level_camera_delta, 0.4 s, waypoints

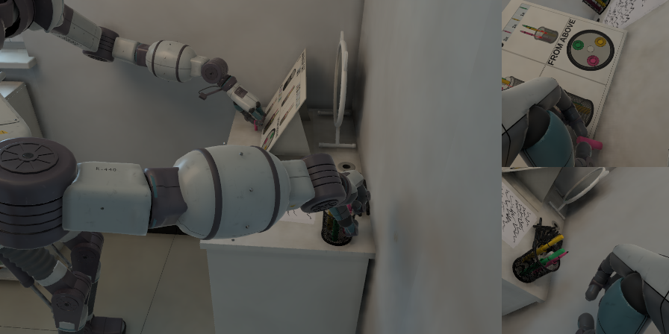R 219 656 733, 43 90 0, 34 -16 93, 10, tips 24 36 133, 26 80 135, 9 54 93. L 7 833 1484, 39 91 17, -69 16 71, 0, tips 24 -43 133, 27 -69 135, 9 -54 82. Base. Camera 864, -1 57 82, 100 2 0

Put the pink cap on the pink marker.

R500500500500500500499t500499500i500500499m500500500 L498449455500511500500t501494497i501505497m500499496 B500500500
